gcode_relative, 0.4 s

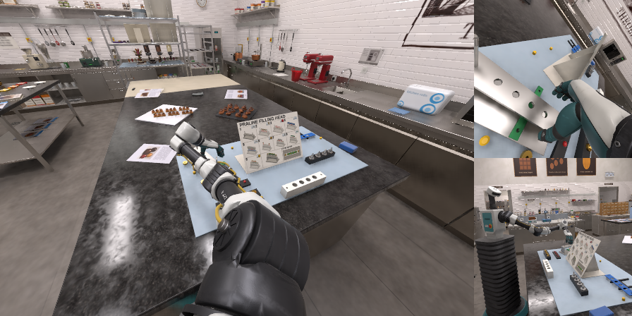R 332 -719 125, -8 6 -99, -57 -82 0, 84, tips 15 -3 124, 21 96 125, 4 96 125, -13 97 121, -28 98 106. Base. Head -75 38. Camera 15 -90 661, 21 -76 -61, -96 -26 0

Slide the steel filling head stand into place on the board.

G91 G1 X2.8 Y-0.7 Z-21.8 A0.1 B0.0 C-0.5 S83.9
